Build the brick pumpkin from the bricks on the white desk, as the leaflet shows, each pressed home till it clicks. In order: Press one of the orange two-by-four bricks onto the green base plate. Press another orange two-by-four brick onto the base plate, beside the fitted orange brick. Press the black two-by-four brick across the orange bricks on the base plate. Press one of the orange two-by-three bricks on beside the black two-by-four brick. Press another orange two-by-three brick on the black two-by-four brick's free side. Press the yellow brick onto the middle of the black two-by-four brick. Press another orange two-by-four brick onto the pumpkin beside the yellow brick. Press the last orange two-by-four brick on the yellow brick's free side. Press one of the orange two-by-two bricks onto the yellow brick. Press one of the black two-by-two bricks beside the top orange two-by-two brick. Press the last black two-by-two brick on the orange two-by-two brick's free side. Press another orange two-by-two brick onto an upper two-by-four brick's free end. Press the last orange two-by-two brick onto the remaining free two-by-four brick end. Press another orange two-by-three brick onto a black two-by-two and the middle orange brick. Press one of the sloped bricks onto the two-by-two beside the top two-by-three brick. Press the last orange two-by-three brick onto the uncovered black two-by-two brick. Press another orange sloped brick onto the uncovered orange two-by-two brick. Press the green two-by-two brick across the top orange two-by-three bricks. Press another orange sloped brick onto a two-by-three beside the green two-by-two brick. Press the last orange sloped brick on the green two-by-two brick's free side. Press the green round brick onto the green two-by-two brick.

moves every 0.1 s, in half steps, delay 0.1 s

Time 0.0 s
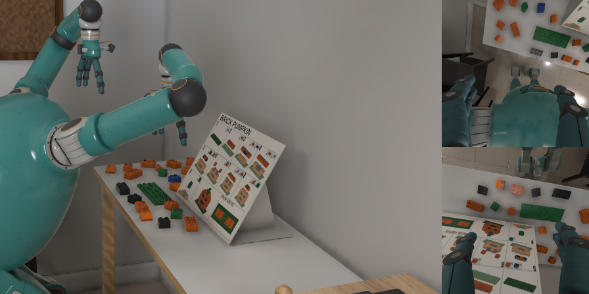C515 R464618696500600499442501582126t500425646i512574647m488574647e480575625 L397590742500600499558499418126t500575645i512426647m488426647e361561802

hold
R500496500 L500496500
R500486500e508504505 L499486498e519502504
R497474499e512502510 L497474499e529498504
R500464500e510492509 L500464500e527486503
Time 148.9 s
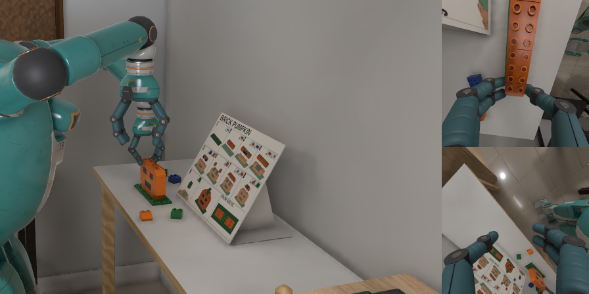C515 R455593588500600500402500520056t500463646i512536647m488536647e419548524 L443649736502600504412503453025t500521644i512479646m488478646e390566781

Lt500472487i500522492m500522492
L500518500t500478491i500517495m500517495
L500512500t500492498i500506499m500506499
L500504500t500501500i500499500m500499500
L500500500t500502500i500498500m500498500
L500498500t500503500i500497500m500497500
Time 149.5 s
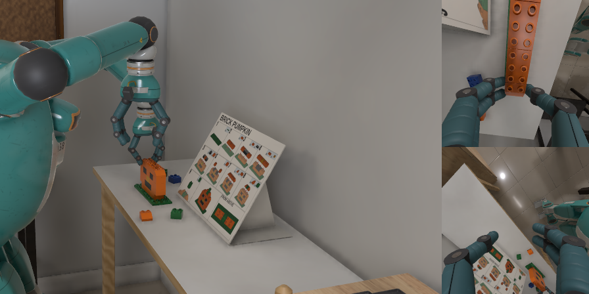C515 R455593588500600500402500520056t500463646i512536647m488536647e419548524 L443649736501600504412503453027t500522645i512478646m488477646e390566781

L500490500t500504500i500496500m500496500
L501484497t500513500i500488500m500489500
L506476489501502502500
L514472475501506502500
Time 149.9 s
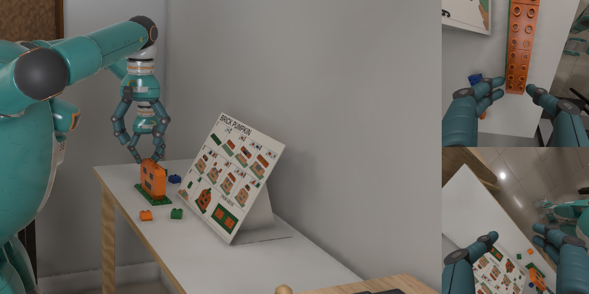C515 R455593588500600500402500520056t500463646i512536647m488536647e419548524 L443647736501600504412503453039t500528645i512473646m488472646e389565781

L525474454498514501500t500504500
L534476433498520501500t500501501
L544484414498524501500m500499501
L550492402498528501500e585510442
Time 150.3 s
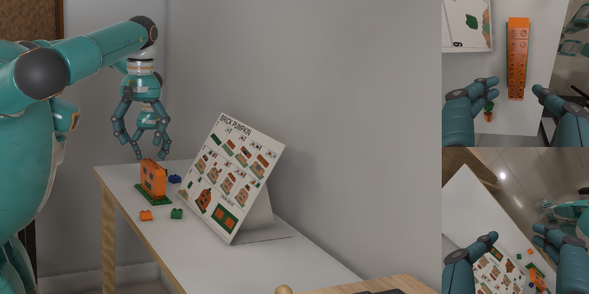C515 R455593588500600500402500520056t500463646i512536647m488536647e419548524 L448641727501600503408502461055t500537645i512465646m488465646e397565777

L551502399498528501500e584512434
L552510401500528500500
L550526406498528501500
L547542411497526499500
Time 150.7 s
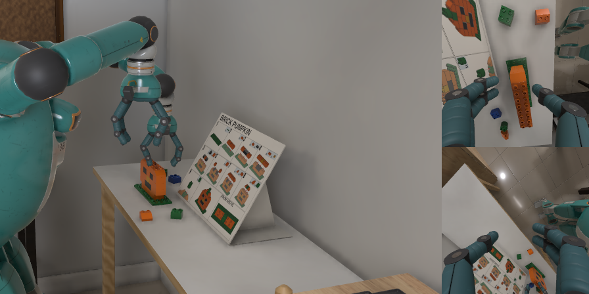C515 R455593588500600500402500520056t500463646i512536647m488536647e419548524 L459641705500600502402501481055t500537646i512465646m488464647e415568763

L543558417497524499500
L540566420498522501500
L536562431498520501500
L528550444499516498500
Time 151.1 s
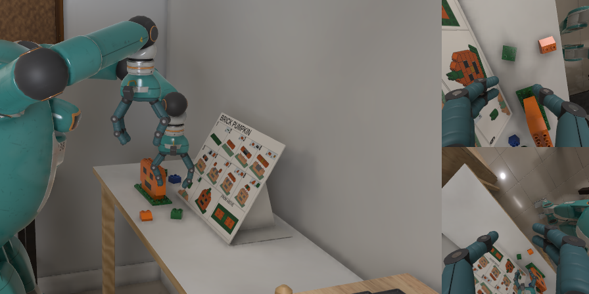C515 R455593588500600500402500520056t500463646i512536647m488536647e419548524 L469652687499600501400499500055t500537646i512465646m488464647e427577746

L518534463499510498500
L511522479499506498500
L505510492
L501504497
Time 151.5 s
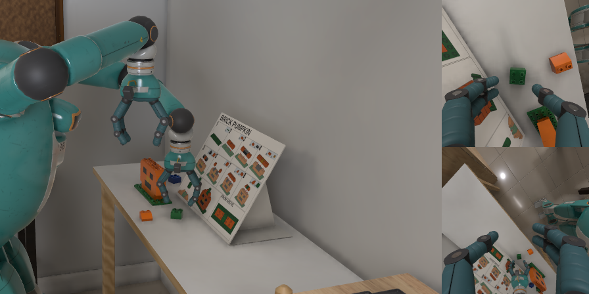C515 R455593588500600500402500520056t500463646i512536647m488536647e419548524 L474660677500600500400500509055t500537646i512465646m488464647e431583736

hold
hold
L494516496498500501500t500491500i500508501m500509500
L488532492t500488500i500511501m500512500
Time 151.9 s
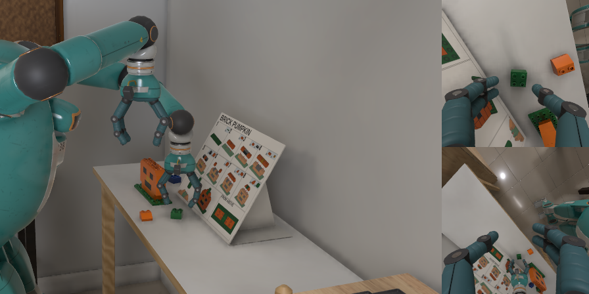C515 R455593588500600500402500520056t500463646i512536647m488536647e419548524 L474661677500600500400500509055t500536646i512465646m488464647e431583735

L490536491t500488500i500512501m500512500
L495530493t500487500i500513500m500513500
L497518499501500502500t500494500i500506500m500506500
Lt500496499i500503499m500504499
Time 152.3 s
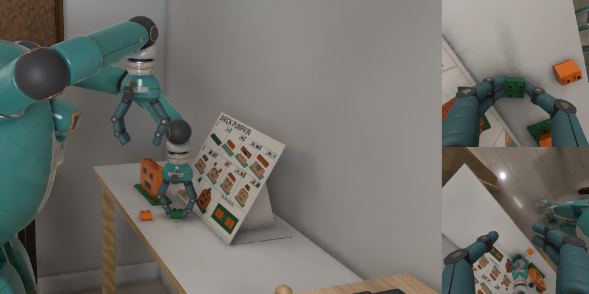C515 R455593588500600500402500520056t500463646i512536647m488536647e419548524 L472668675500600500400500509028t500523646i512477647m488477647e431587734

Lt500493497i500505498m500505498
Lt500491496i500507497m500507497
L500494500
L499484503t500490497i500508498m500508498
L495466510500496500500
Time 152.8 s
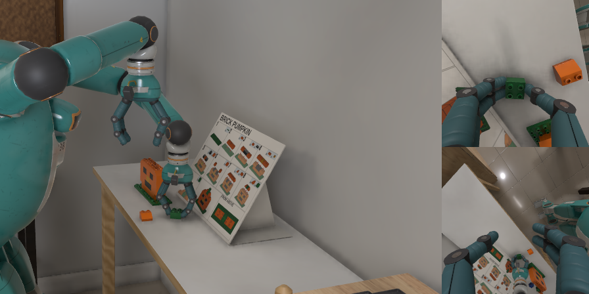C515 R455593588500600500402500520056t500463646i512536647m488536647e419548524 L472668676499600500400499509027t500522645i512478647m488478647e431587734

L489452521500492500500
L480438538500488500500
L473428553500482500500
L469422563500478500500
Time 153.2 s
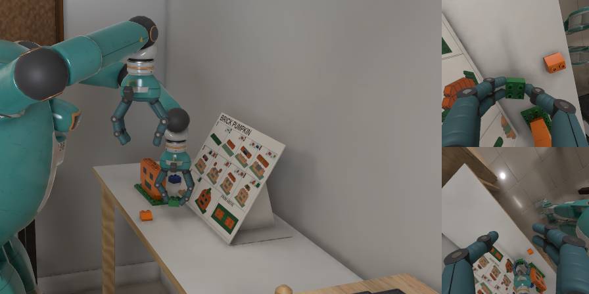C515 R455593588500600500402500520056t500463646i512536647m488536647e419548524 L469658680500600500400500504027t500522645i512478647m488478647e429581741

L463424572501476502500
L460434580501474502500
L456448586500472500500
L453470589498470501500e432466575
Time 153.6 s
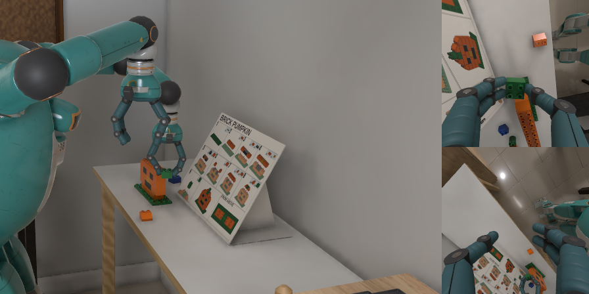C515 R455593588500600500402500520056t500463646i512536647m488536647e419548524 L462642696500600500401500486027t500522645i512478647m488478647e420571757

L453486591501470502500
L459498582501472502500
L467506566501478502500
L479510545501484502500
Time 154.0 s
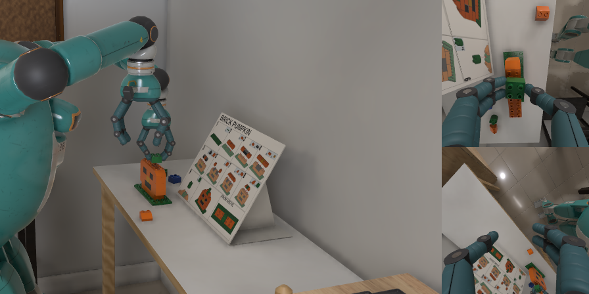C515 R455593588500600500402500520056t500463646i512536647m488536647e419548524 L452637715500600499407500465027t500522645i512478647m488478647e405565772

L488508526500492500500
L494504511500496500500
hold
L500500500
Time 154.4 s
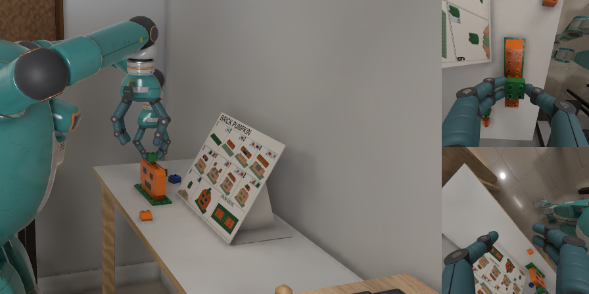C515 R455593588500600500402500520056t500463646i512536647m488536647e419548524 L448639721500600499410500457027t500522645i512478647m488478647e399565776

hold
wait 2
L506504500501502497500t500495499i500504499m500504499
L511510500t500501500i500501500m500501500
L506512500i500499500m500499500
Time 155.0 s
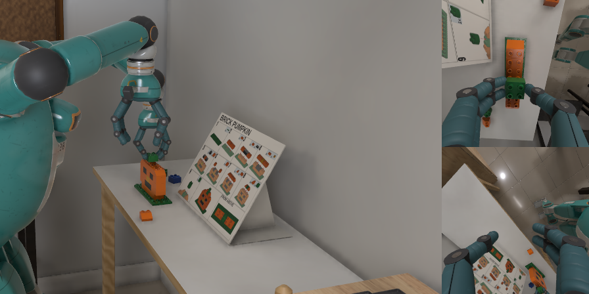C515 R455593588500600500402500520056t500463646i512536647m488536647e419548524 L449639722501600500409501458028t500523646i512478647m488478647e400565776

L503510501499500498500t500499500
L500508500
L500508500i500501500m500501500
hold
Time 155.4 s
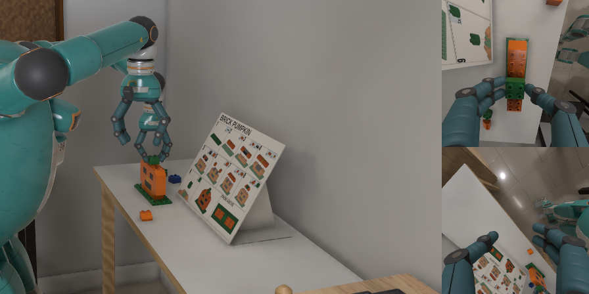C515 R455593588500600500402500520056t500463646i512536647m488536647e419548524 L450641722502600500409501458030t500523646i512476647m488476647e400566776

Lt500499499
Lt500498499
Li500502500
L500502500t500495499i500505499m500505499
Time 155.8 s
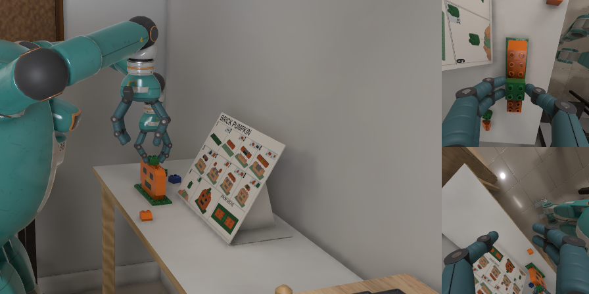C515 R455593588500600500402500520056t500463646i512536647m488536647e419548524 L450642722502600500409501458029t500523645i512477647m488477647e400566776

L500506500t500485495i500512496m500512496
L500514500t500476490i500519493m500519493
L500520500t500475488i500520492m500520492
L500524500t500476489m500519493
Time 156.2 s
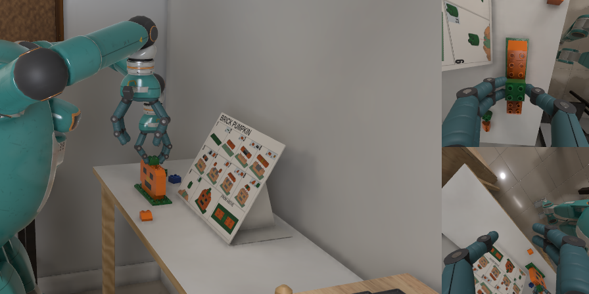C515 R455593588500600500402500520056t500463646i512536647m488536647e419548524 L450643721502600500409502458026t500521645i512479646m488479646e400567776

L500520500t500476489
Lt500473488i500521493m500521493
Lt500470486i500523491m500523491
Lt500469485i500524491m500524491
Lt500476490i500519494m500519494
L500510500t500492497i500507498m500507498
L500502500t500501500i500499500m500499500
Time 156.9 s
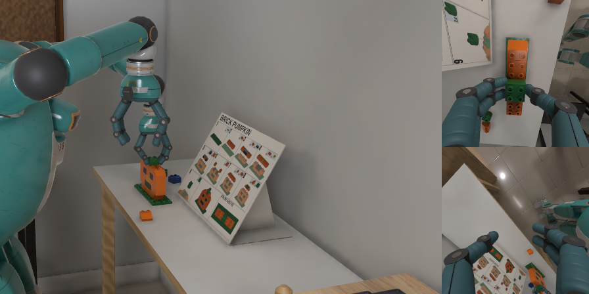C515 R455593588500600500402500520056t500463646i512536647m488536647e419548524 L450644722502600500409502458025t500521644i512479645m488479646e400568776

L500500500t500502500i500498500m500498500
L500496500t500503500i500497500m500497500
L500490500t500503500i500496500m500496500
L499484498t500513500i500488500m500488500
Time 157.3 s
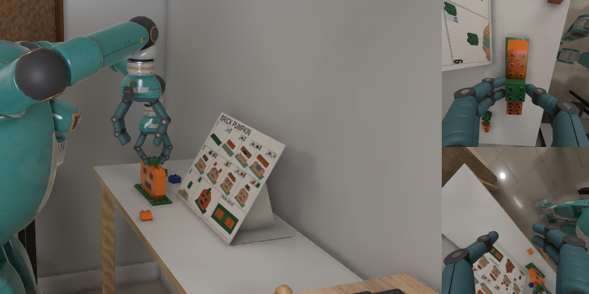C515 R455593588500600500402500520056t500463646i512536647m488536647e419548524 L450643722502600500409501458031t500525644i512477646m488477646e400567776

L499476487t500511501i500489501
L500470472500502500500
L502472448
L502482426501504502500i500498500e550496462
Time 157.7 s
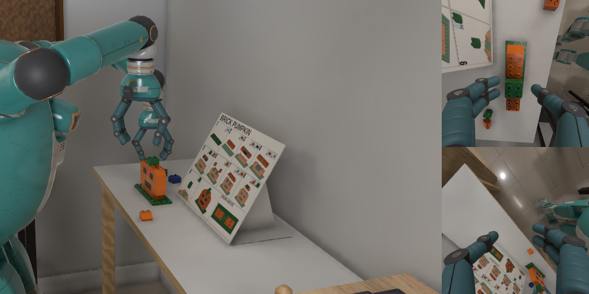C515 R455593588500600500402500520056t500463646i512536647m488536647e419548524 L450638719502600500409502458052t500536645i512466646m488466646e401565775

L498504406501504502500t500501500m500499501e564508448
L499524397501504502500e568522437
L499544397501504502500e568536431
L501554401498504501500
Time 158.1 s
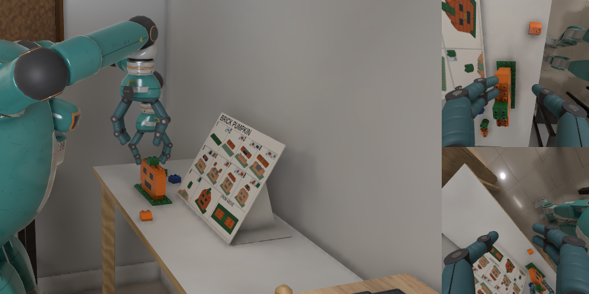C515 R455593588500600500402500520056t500463646i512536647m488536647e419548524 L450639700501600500408501461055t500537645i512464646m488464647e414567764

L501568408498504501500
L500572416500504500500
L498568428500504500500
L499556442
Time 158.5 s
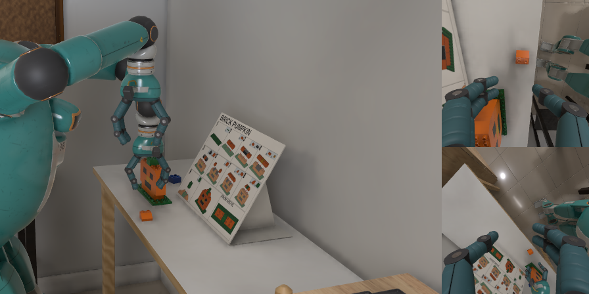C515 R455593588500600500402500520056t500463646i512536647m488536647e419548524 L450652679500600500407500464055t500537645i512464646m488464647e426578748

L499538460497502499500
L500524477
L501512491
hold
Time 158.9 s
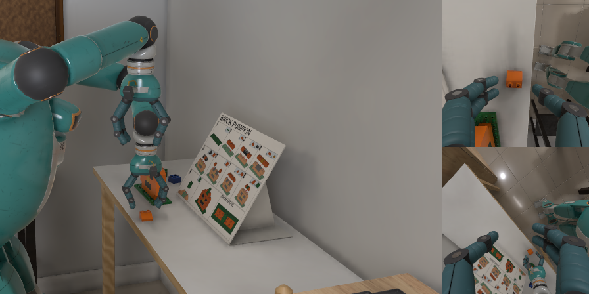C515 R455593588500600500402500520056t500463646i512536647m488536647e419548524 L450661670500600500406500465055t500537645i512464646m488464647e429585739

hold
L500516500t500496500i500504500m500505500
L500532500502498499500t500488500i500512500m500512500
L500536500t500488500i500512500m500512500
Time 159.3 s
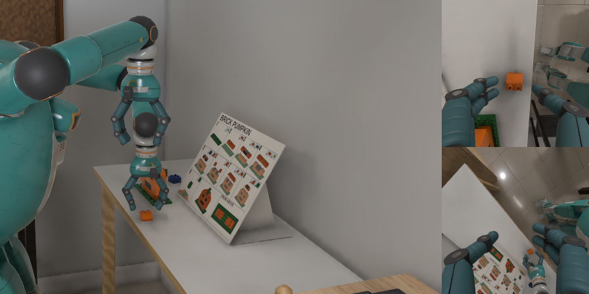C515 R455593588500600500402500520056t500463646i512536647m488536647e419548524 L450663670500600500406500465054t500536645i512465646m488465647e429586739

L501528502t500488500i500512500m500513500
L498516501t500488500i500512500m500513500
L500506500t500498500i500501500m500502499
Lt500496498i500502499m500503498
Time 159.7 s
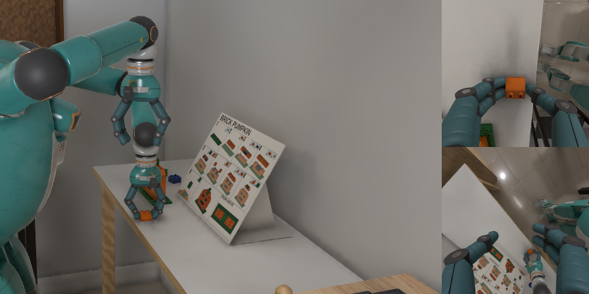C515 R455593588500600500402500520056t500463646i512536647m488536647e419548524 L450669670500600501407500464028t500523646i512477647m488478648e429589738

L500502500t500493497i500505498m500505497
L500496500t500492497i500506498m500507498
L501486504t500492497i500507498m500508498
L501470513
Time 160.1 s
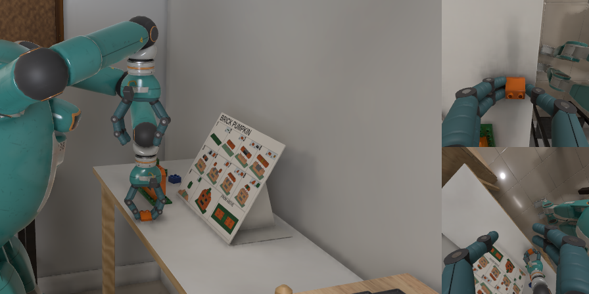C515 R455593588500600500402500520056t500463646i512536647m488536647e419548524 L450669670500600501407500464028t500523645i512477647m488478646e429589738

L500458523t500492498m500507498
L502446540500498500500
L503436552
L505430562500496500500
